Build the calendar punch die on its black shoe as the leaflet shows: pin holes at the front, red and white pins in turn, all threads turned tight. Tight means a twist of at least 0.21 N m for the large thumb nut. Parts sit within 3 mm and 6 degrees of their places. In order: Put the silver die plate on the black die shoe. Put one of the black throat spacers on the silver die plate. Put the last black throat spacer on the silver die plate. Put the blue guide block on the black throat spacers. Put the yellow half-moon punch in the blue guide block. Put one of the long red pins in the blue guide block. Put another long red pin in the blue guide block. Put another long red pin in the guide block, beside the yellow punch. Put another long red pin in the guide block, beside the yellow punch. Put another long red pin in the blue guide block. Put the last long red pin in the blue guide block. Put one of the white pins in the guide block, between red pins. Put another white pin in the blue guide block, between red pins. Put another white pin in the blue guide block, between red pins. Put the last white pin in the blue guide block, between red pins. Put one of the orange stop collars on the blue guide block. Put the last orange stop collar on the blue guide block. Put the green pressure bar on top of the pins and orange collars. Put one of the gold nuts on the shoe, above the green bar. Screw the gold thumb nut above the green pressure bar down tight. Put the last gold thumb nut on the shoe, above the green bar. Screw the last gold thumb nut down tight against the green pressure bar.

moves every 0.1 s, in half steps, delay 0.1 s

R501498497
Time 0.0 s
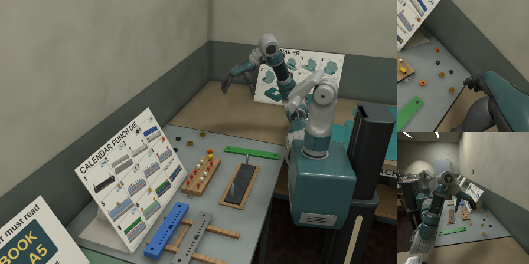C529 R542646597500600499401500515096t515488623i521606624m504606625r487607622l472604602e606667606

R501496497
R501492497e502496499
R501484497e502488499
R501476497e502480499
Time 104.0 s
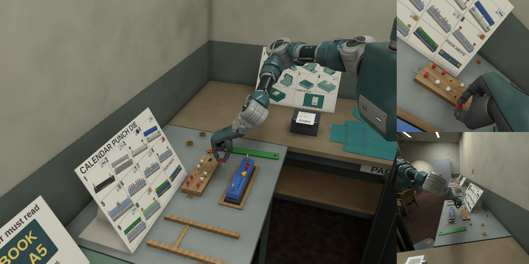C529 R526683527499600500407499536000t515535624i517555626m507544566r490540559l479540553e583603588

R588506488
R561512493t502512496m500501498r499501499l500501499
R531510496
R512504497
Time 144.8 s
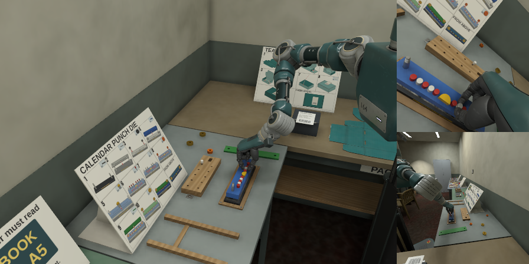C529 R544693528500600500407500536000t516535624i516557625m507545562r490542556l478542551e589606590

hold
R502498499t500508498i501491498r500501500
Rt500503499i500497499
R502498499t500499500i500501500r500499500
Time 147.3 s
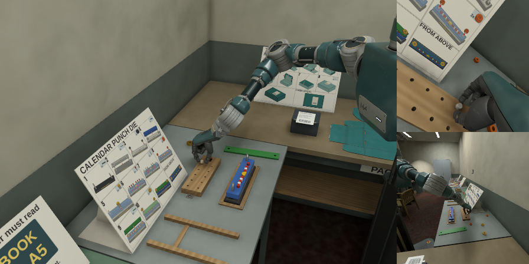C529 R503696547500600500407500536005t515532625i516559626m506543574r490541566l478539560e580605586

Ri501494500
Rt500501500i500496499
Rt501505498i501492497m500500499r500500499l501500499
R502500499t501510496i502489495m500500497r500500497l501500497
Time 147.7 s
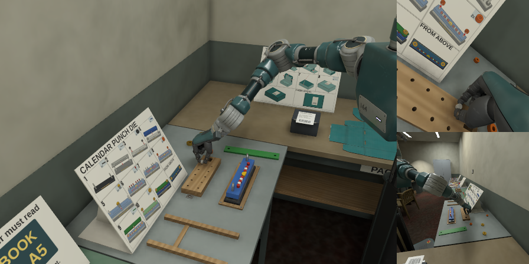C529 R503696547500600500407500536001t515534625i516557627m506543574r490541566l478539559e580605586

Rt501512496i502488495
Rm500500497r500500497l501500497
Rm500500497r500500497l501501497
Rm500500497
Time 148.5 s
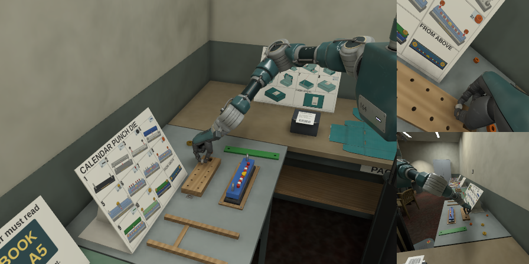C529 R504693547500600500407500536000t515534624i516556625m506544567r490540559l479540553e581603587

R539438488m500500497r500501498l500501499
R568458480
R592484471
R606498466t502511496i502489496m500501498r499501499l500501499e533486517
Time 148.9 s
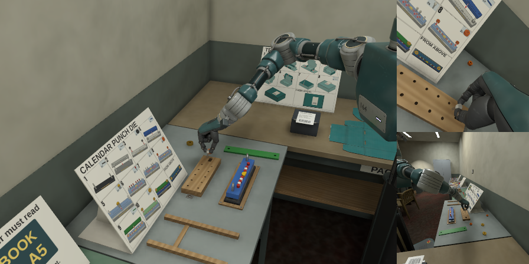C529 R514683544500600500407500536000t515534624i516556625m506544564r490541557l479541552e589599592

R608500465
R606498466
R602502468
R581506474
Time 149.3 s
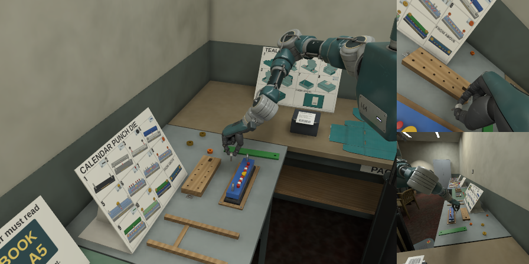C529 R536683537499600500407499536001t516535624i516556625m506545562r490542556l478541551e595598594

R557512481
R531510490
R511504495
hold
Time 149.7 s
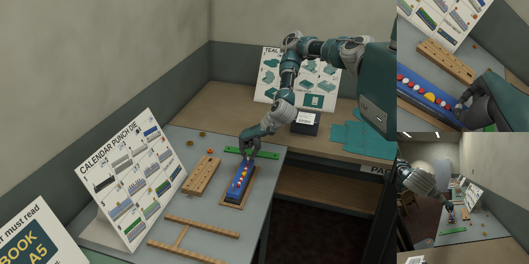C529 R546685534500600500407500536001t516535624i516556625m506545562r490542556l478541551e595599594

hold
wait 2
R500502500
R500506500
R502510499
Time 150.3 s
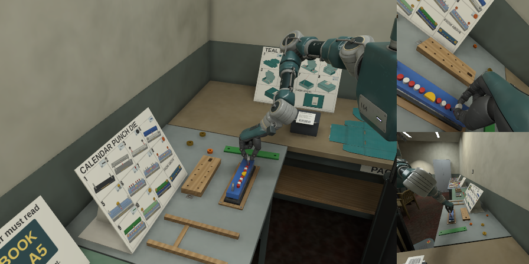C529 R546686534500600500407500536001t516535624i516556625m506545562r490542556l478541551e595599594

R502510499
R504510498
R504510498
R504512498
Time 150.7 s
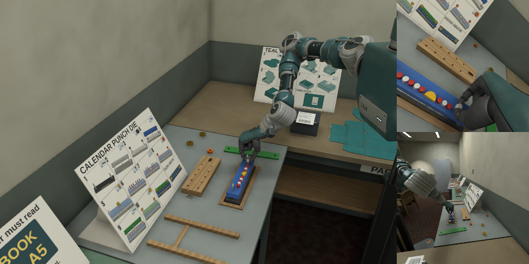C529 R546688534500600500407500536001t516535624i516556625m506545562r490542556l478541551e595600594

R501512497
R501510497
R502510499
R504510498
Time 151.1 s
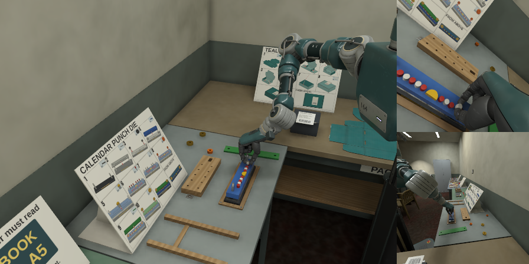C529 R546690534500600500407500536001t516535624i516556625m506545562r490542556l478541551e594602593

R504510498
R502510499
R502508499
hold
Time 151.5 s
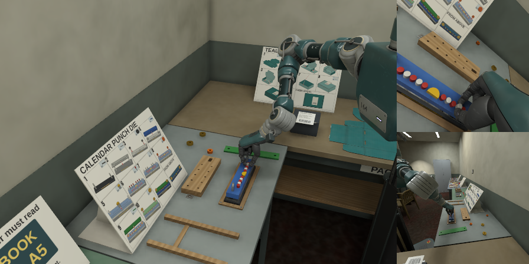C529 R546693534500600500407500536001t516535624i516556626m506545562r490542556l478541551e593603593

hold
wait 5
Rt501510497r500501499
R501498497t500505499i501495499r500501500
Rt500499500i500501500r500499500
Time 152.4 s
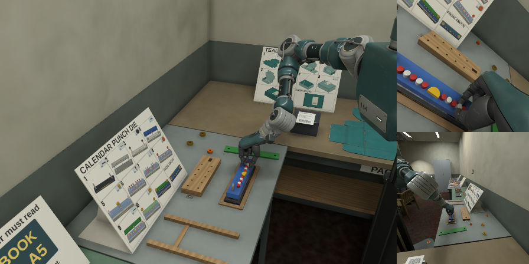C529 R546693534500600500407500536001t516534624i516556626m506545562r490543556l478541551e593603593

R502496499r500499500
R502492499t500498500i500501500
R499476503t500498500i499502500
R494458510t500497500i499503500
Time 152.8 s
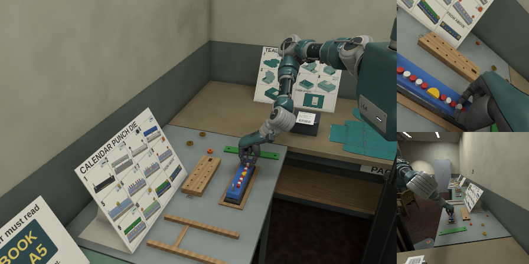C529 R546691535500600500407500536004t515532624i516558626m506545562r490542556l478541551e594602593

R478446528t500492500i499511499m500500502r500499504l500499501
R461446548t500486500i499515499m500499507l501498505
R447460566t500485500i500516500m500499505r500499507l500499504
R441478575t500491500m500499507l500499503
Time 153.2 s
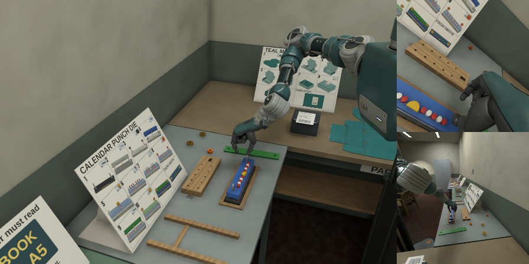C529 R538681544500600500407500536024t515519624i515573625m506544568r490540561l478540555e601593597

R437490580t500497500i500505500m500500506r500500504l500499504
R435496581m500500505l501499504
R436504578r500500502
R440514574
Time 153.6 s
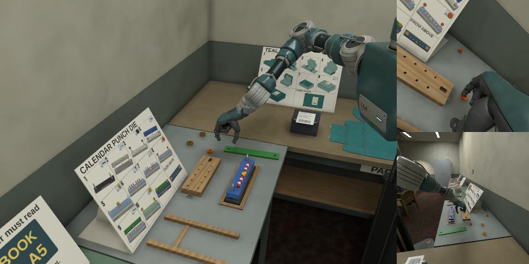C529 R524680562500600500407500536030t515516624i515578625m506544574r490540565l479539559e604590598

R447528566
R456542555
R468556540
R480564528
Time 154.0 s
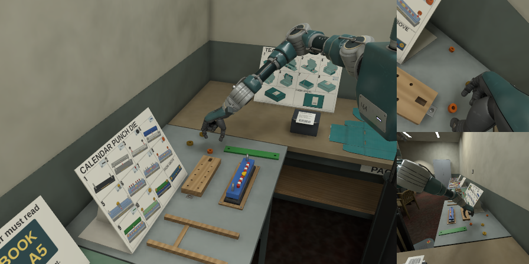C529 R514689574500600500407500536030t515516624i515578625m506544574r490540566l479539559e599594596

R491560513e469526486
R497550504e474520488
R499528498
hold
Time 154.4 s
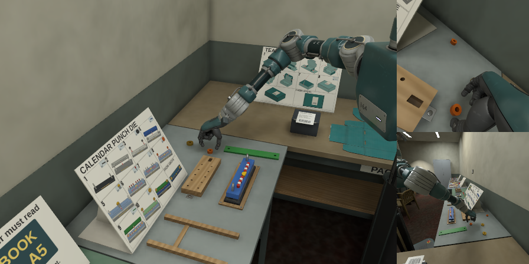C529 R512699576500600500407500536030t515516624i515578625m506544574r490540566l479539559e594598594

hold
hold
R502498499
R502500499t500503500i500498500
R504506503t500505500i500496500
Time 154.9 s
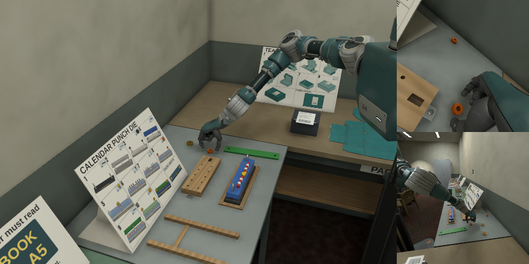C529 R512699576500600500407500536029t515516624i515577625m506544574r490540566l479539559e594598594

R503512507i500496500
R503514505t500504500i500496500
R503514501t500504500i500496500
R504510498i500496500
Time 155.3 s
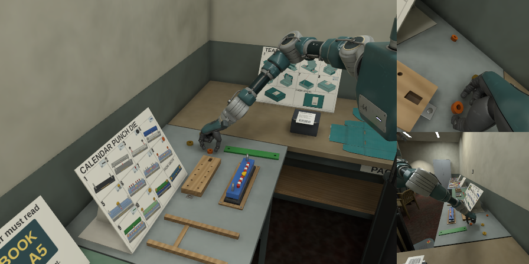C529 R512702577500600500407500536021t515522624i515572625m506544574r490540566l479539559e594600594

R503506496t500504500i500496500
R501502497t500504500i500496500
Rt500504500i500496500
Rt500504500i500496500
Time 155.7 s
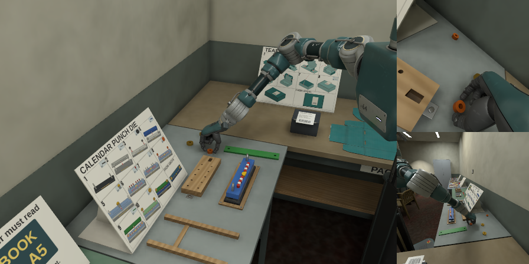C529 R512704577500600500407500536014t515526624i515568625m506544574r490540566l479539559e593600593

Rt500504500i500496500
Rt500504500i500496500
Rt499500500i499500500
Rt500504499i501496499
